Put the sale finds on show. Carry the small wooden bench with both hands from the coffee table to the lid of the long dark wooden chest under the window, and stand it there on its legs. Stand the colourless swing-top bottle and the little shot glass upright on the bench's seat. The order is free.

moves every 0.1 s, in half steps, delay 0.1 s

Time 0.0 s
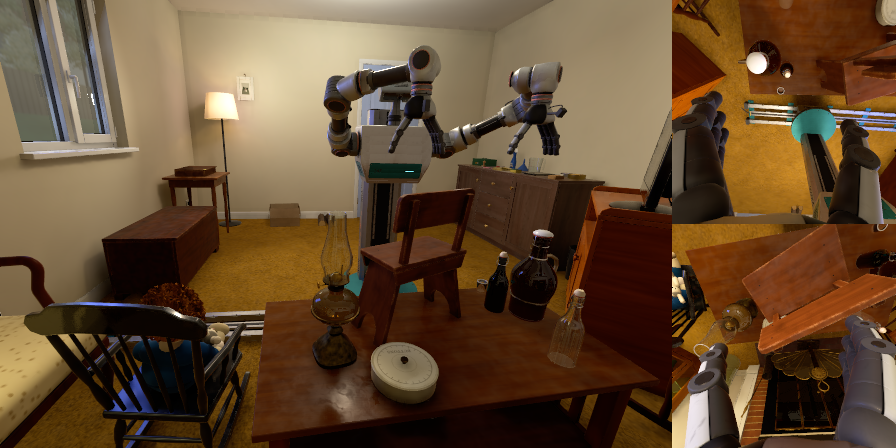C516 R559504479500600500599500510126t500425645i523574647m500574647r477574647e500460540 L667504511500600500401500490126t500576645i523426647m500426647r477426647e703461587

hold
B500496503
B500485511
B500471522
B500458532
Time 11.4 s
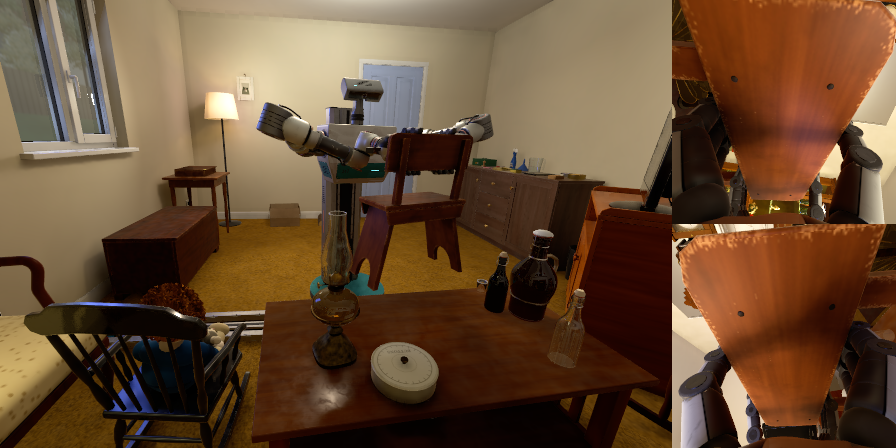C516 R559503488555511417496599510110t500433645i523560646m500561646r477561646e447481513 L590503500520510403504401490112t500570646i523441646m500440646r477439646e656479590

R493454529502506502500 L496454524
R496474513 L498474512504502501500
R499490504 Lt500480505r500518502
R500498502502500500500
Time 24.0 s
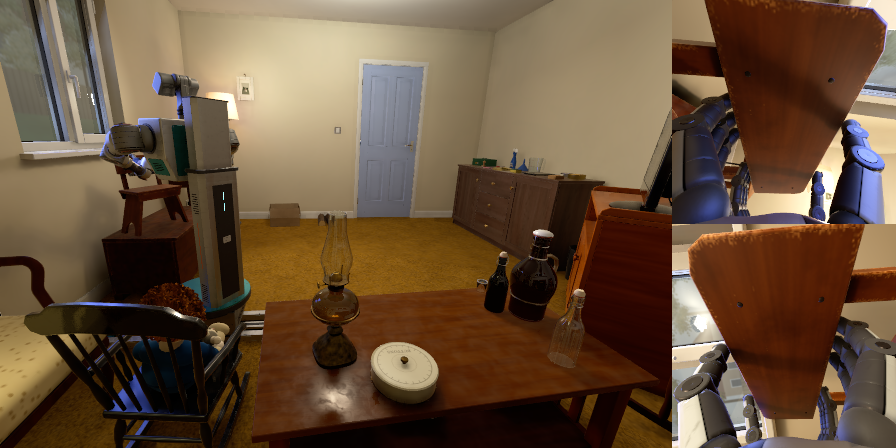C516 R172548785403510522509600497115t500428643i523560647m500560647r477560647e311535766 L158548754418510556490401504118t500577644i523442647m500441647r477440647e215521639

Rt500496501i500511500m500509500r500510500 Li500484499m500486500r500487500
Rr500507500 Lt500499501i500484499
Ri500508500m500508500r500507500 Lt500499500i500491499m500492499r500494499
Ri500504500
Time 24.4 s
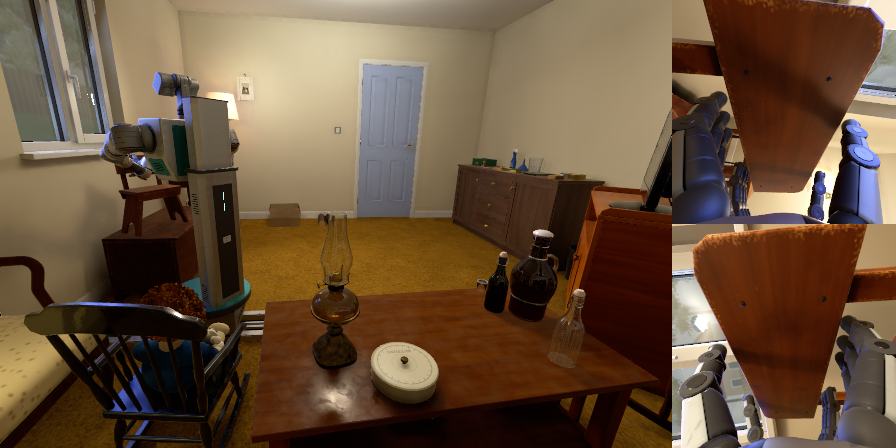C516 R172547785403509522509600497126t500423644i523571647m500570647r477570647e311535766 L159548754418510556490401504126t500577645i523426647m500427647r477427647e215521639

Rt500501501 Lt500499500
R502500498 L503500496r500499500
R517498495 L517498487
R534496492 L533494475
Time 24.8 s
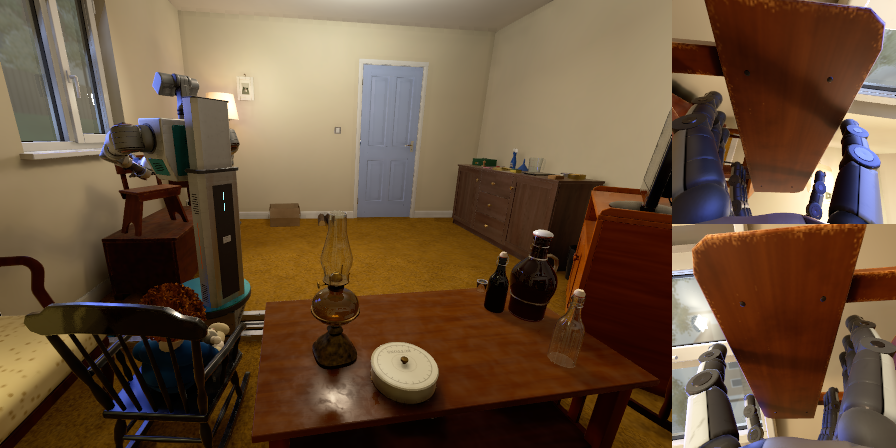C516 R172547784403509522509600497126t500424645i523574647m500574647r477574647e313533767 L159548753418510556490401504126t500576645i523426647m500426647r477426647e213521638

R544494490500498500500 L542492467500500498500e466478474
R547492486 L542490457499498496500
R552490481504496499500 L537486441498494489500
R557484476507492497500 L533480427497490481500
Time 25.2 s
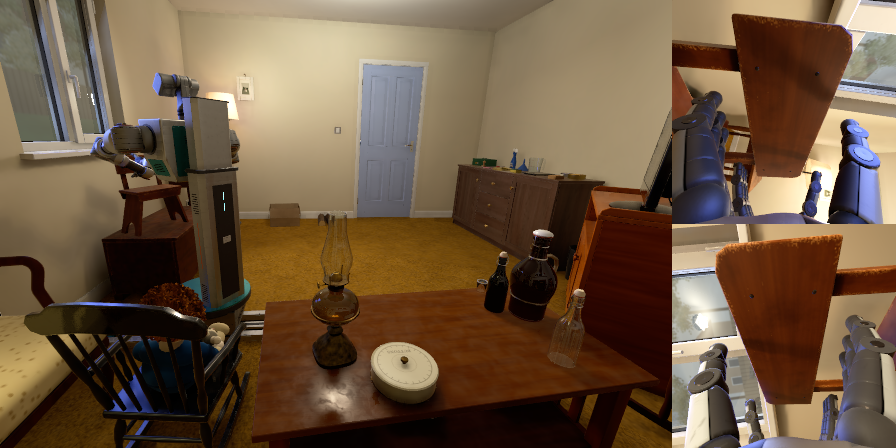C516 R181546782403509521509600497126t500424645i523574647m500574647r477574647e320530772 L167546746418512556489401504126t500576645i523426647m500426647r477426647e208517633

R562482468509488497500 L530474412496486475500
R565476463511486498500 L527472403497484473500e458470440
R570474460513484496500 L526472401495484471500e462470440
R571472456515482497500 L526472401495484469500e466474439
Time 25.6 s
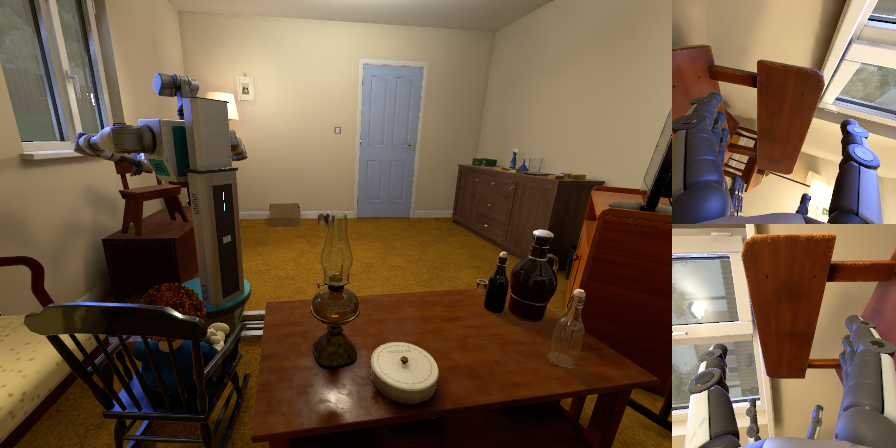C516 R194543776402510515511599504126t500424645i523574647m500574647r477574647e334524776 L174542728417527549472404504126t500576645i523426647m500426647r477426647e198511620

R571472456515480497500 L526472401495484471500
R573470456517480497500 L524472401493484470500
R573472454519480495500 L522474400492486466500
R571474452521480494500 L520476398492488464500
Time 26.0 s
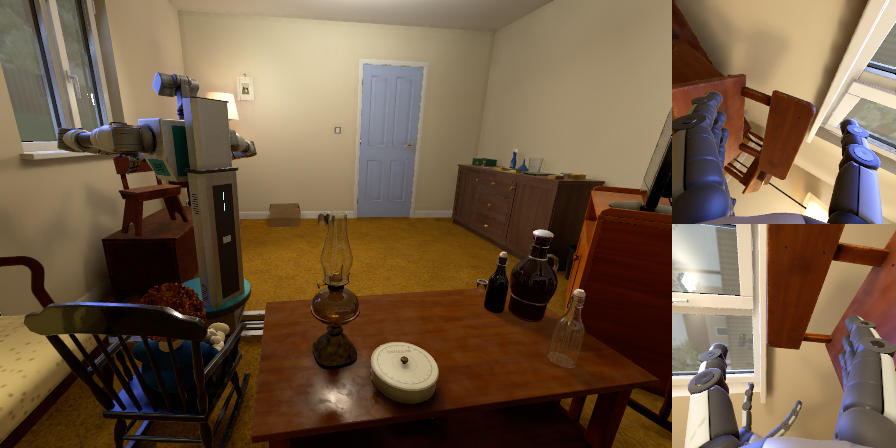C516 R211537767401512503512598517126t500424645i523574647m500574647r477574647e350518778 L180536706420546539451413503126t500576645i523426647m500426647r477426647e191506606

R570476449526480490500 L516478395492492464500
R568478449530478491500 L514480397492496462500
R559480453530480491500 L511484404492500462500
R552486460530482491500 L509486414492502464500
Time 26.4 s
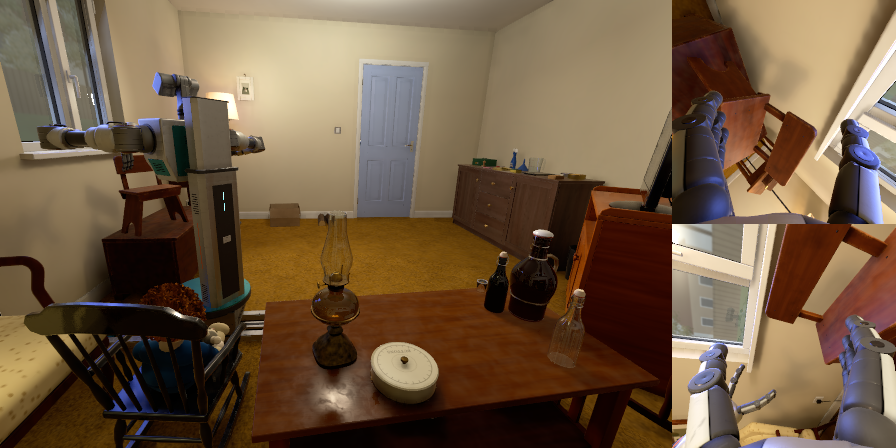C516 R226532757402518492514592537126t500424645i523574647m500574647r477574647e364511777 L185532684434568533429429504126t500576645i523426647m500426647r477426647e187504588

R543486465528484491500 L505488424492504466500
R536490468526486492500 L504492432493506468500
R531490471523488494500e520452489 L503494438495506471500
R529492473521490494500e518450491 L501494439495506473500
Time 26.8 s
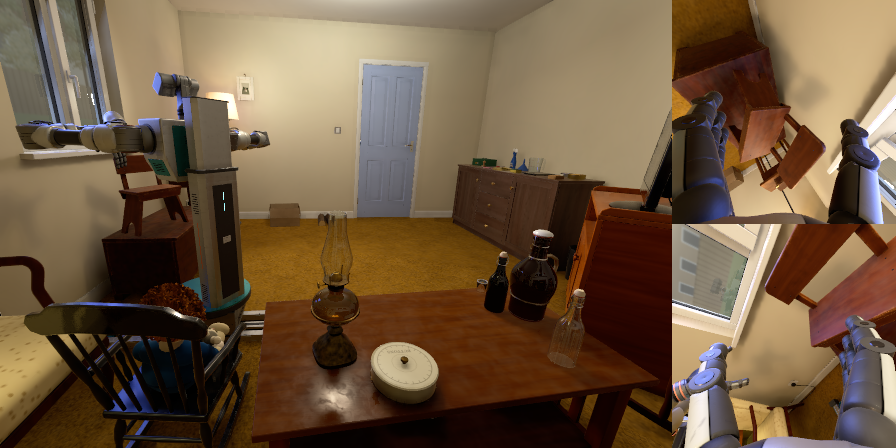C516 R237529749404525486513582556126t500424645i523574647m500574647r477574647e373501775 L187530667454583532415449510126t500576645i523426647m500426647r477426647e186502570

R529492473521490494500e514464492 L502494441495508473500
R528496481522490492500e520486491 L502496443497508473500
R524498488520494491500e519500493 L499492445497508473500
R526498480519492493500e519512493 L500494441495508471500
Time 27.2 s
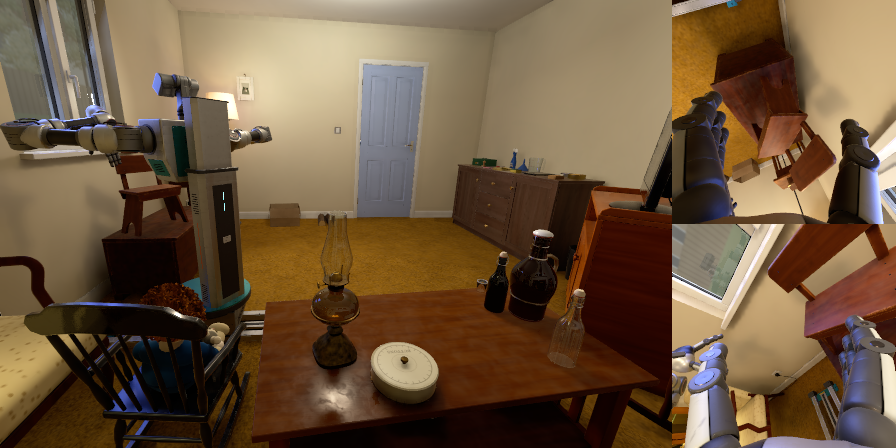C516 R243528744406531484511571569126t500424645i523574647m500574647r477574647e377494774 L188529654473591532407467516126t500576645i523426647m500426647r477426647e187502555

R529494475524490492500e524516492 L500494429496510467500
R531494473526488490500e522520492 L502494421496512465500e521494427
R527494476523490494500 L502494433495510469500e520494447
R519496483517494495500 L501496458496506479500e514492466
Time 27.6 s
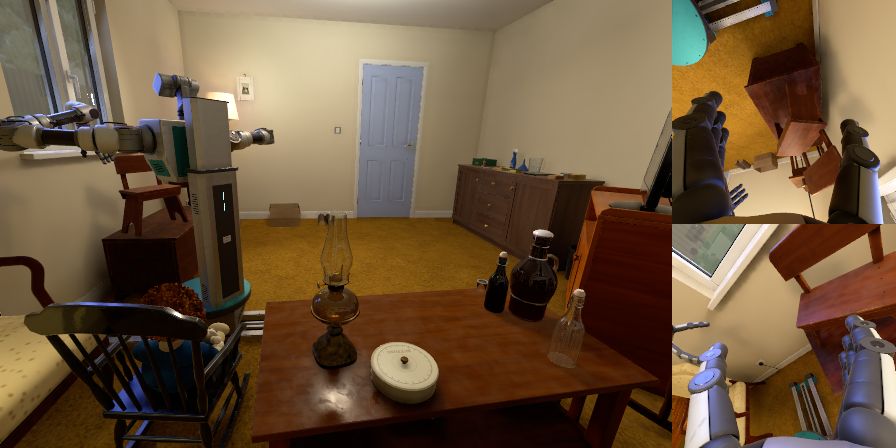C516 R250527739409539483510557581126t500424645i523574647m500574647r477574647e382498772 L189528639498595531403490524126t500576645i523426647m500426647r477426647e192501540

R509498494e504504499 L499500482498504489500e504498487
Re500496500
hold
hold
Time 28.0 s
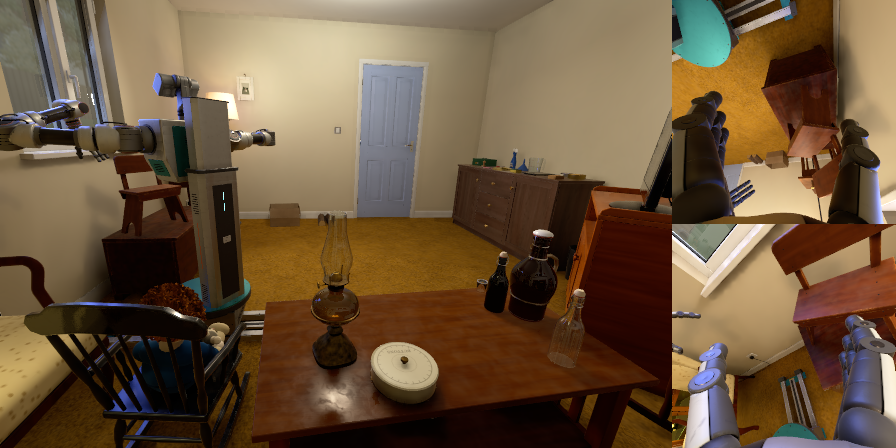C516 R253527737411542484508551586126t500424645i523574647m500574647r477574647e384500771 L190527633508595530404500527126t500576645i523426647m500426647r477426647e194500536

hold
hold
R498500502
L498500502
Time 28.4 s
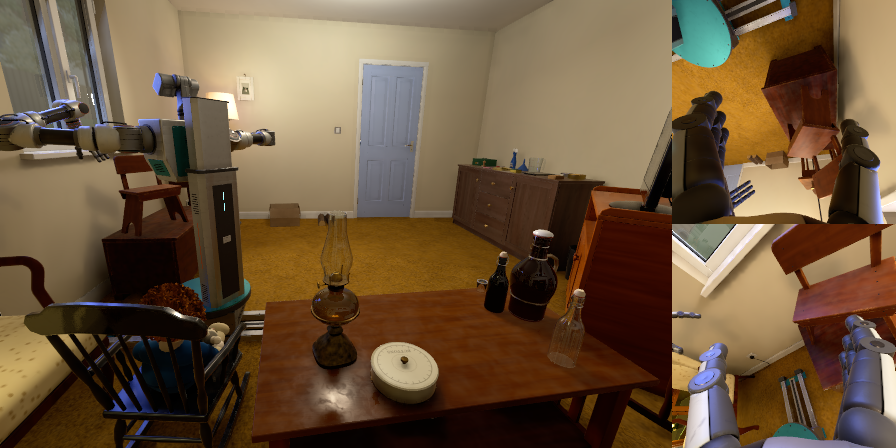C516 R252527737411542484508551586126t500424645i523574647m500574647r477574647e384500771 L190527633508595529404500527126t500576645i523426647m500426647r477426647e194501536

hold
hold
hold
B498499502
B496497508
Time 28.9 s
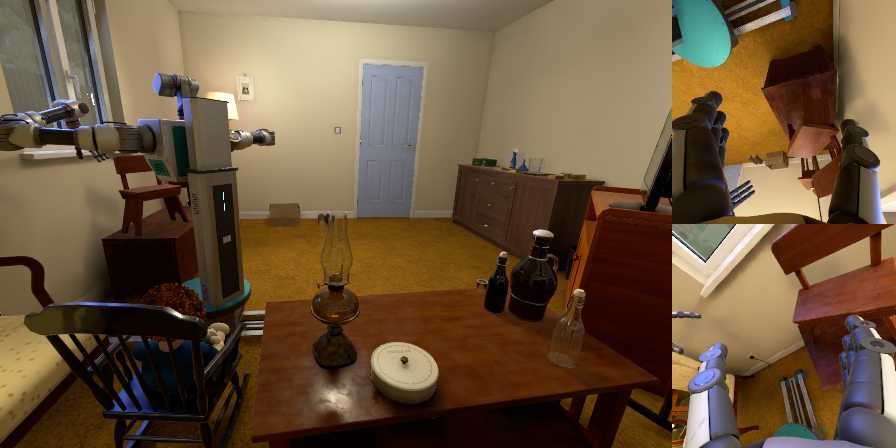C516 R252527737411542484508551586126t500424645i523574647m500574647r477574647e383499771 L190527634508595529404500527126t500576645i523426647m500426647r477426647e194501536

B492494515
L502500500 B487491523
B483487530
B478485537
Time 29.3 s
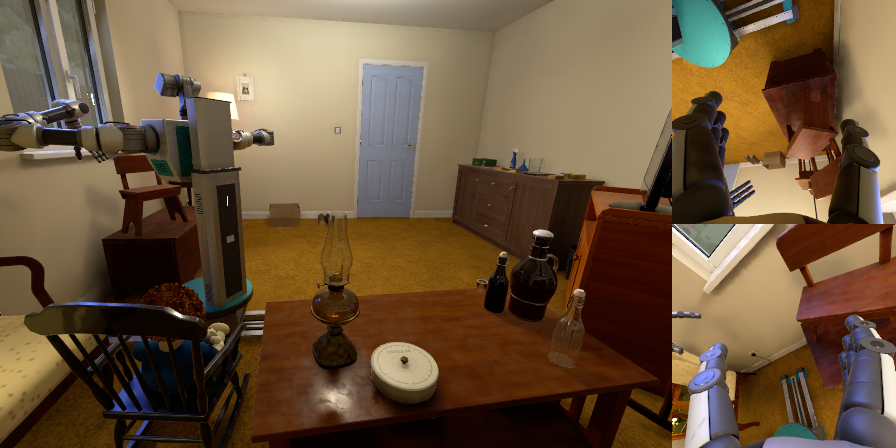C516 R251527733412542479504551586126t500424645i523574647m500574647r477574647e380499776 L194527627507595530402500522126t500576645i523426647m500426647r477426647e206501528

B473483544
B469480550
R502500500 B463479556
B457479561
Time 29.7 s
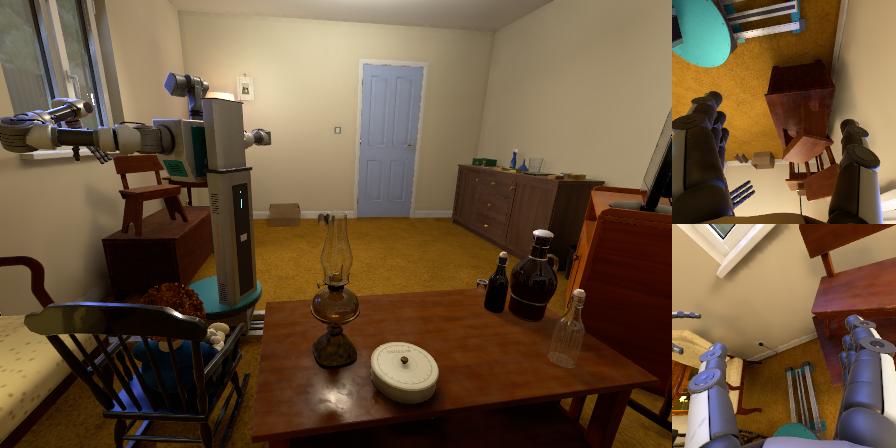C516 R251527724415542469494551586126t500424645i523574647m500574647r477574647e374499781 L207527612503595530401500510126t500576645i523426647m500426647r477426647e228501516

B452478566
B447478571
B442480575
B438482578
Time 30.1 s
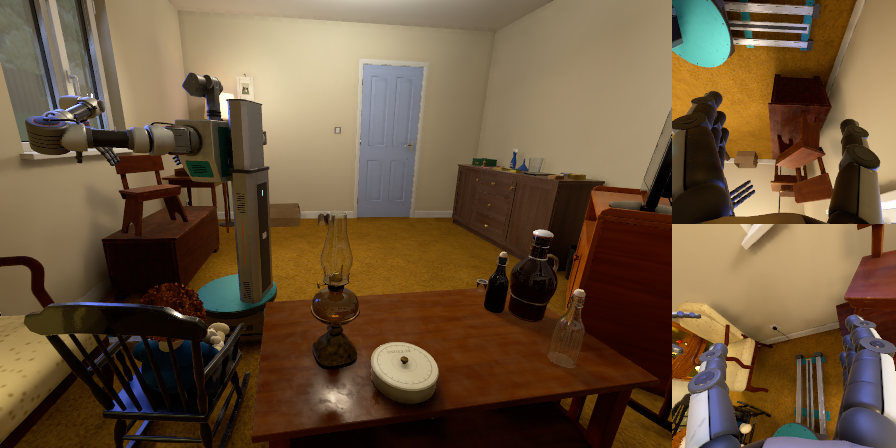C516 R256527703424542450474551582126t500424645i523574647m500574647r477574647e362499786 L239527583496595530401500487126t500576645i523426647m500426647r477426647e288501493

B434485580
B430489581
B428493582
B428498583
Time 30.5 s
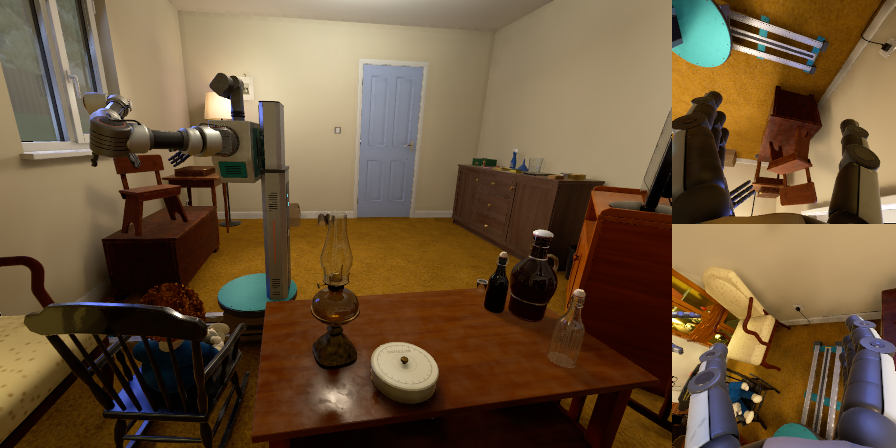C516 R268527680436542435458551575126t500424645i523574647m500574647r477574647e355499783 L277527559490595529406500467126t500576645i523426647m500426647r477426647e336501482

B429502583
L498500500500500498500 B430506582
B433511581
L500500500 B436515578
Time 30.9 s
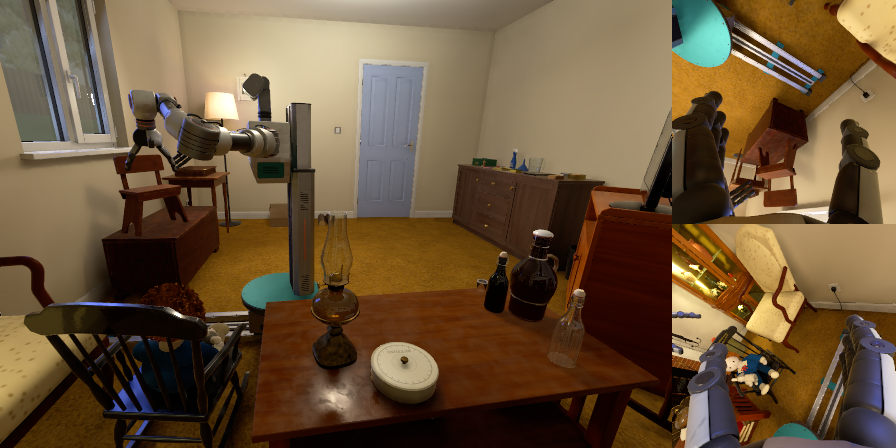C516 R291527649454542421440551562126t500424645i523574647m500574647r477574647e349499771 L329527535483595525417500444126t500576645i523426647m500426647r477426647e406501475

B441517575
B446519571
B451520567
B456521562
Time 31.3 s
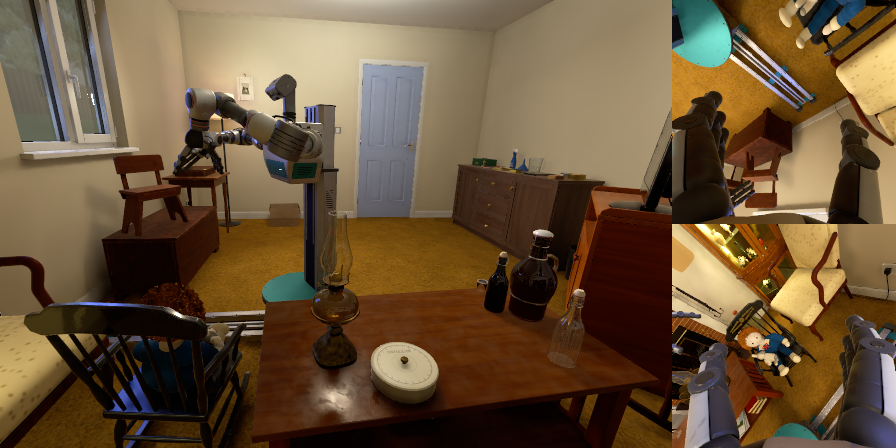C516 R321527617476542412426551545126t500424645i523574647m500574647r477574647e346499748 L387527516477595520434500425126t500576645i523426647m500426647r477426647e483501478

B463521556
B468519550
B473517544
B479516538
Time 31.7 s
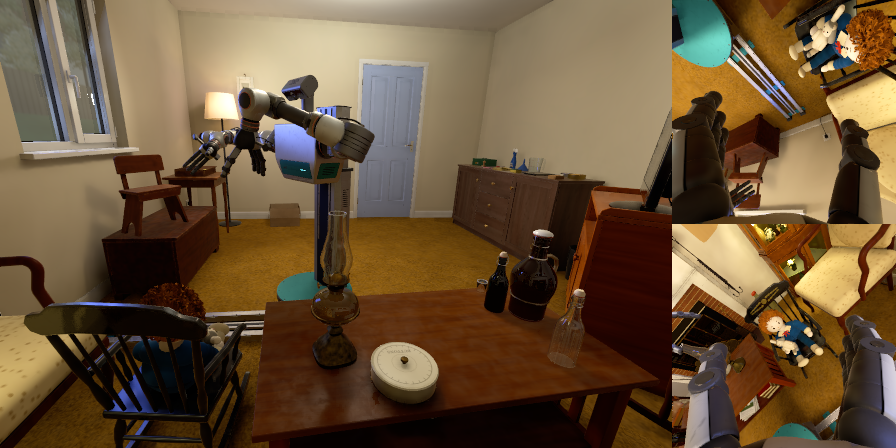C516 R342527598489542410421551533126t500424645i523574647m500574647r477574647e347499734 L422527508474595517446500416126t500576645i523426647m500426647r477426647e516501484

B484513531
B487510524
B491507516
B496504508
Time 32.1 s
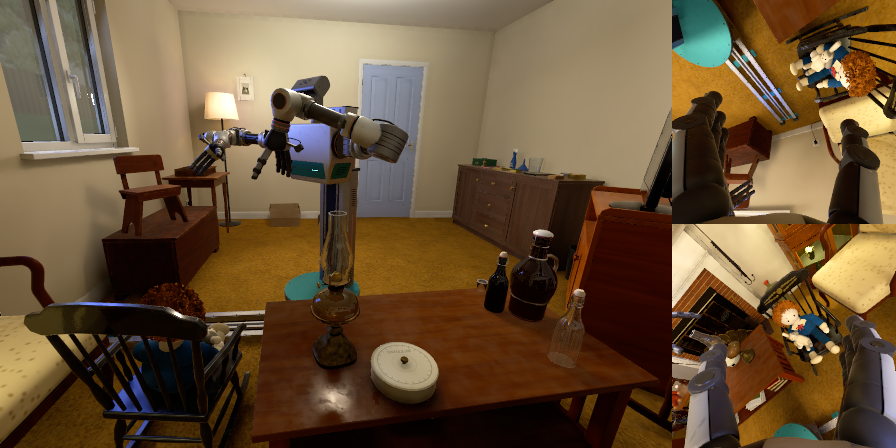C516 R356527586498542409418551525126t500424645i523574647m500574647r477574647e347499722 L444527505473595514455500411126t500576645i523426647m500426647r477426647e541501489

B499502504
B497503507
B493506514
B489510522
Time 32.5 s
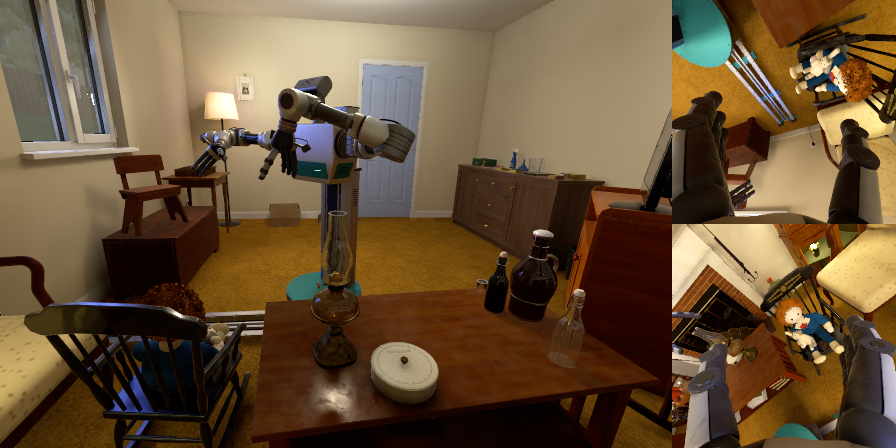C516 R358527584500542409417551523126t500424645i523574647m500574647r477574647e348499719 L449527504473595514457501410126t500576645i523426647m500426647r477426647e546501491

B485514529
B481518536
B478523543
B476527549
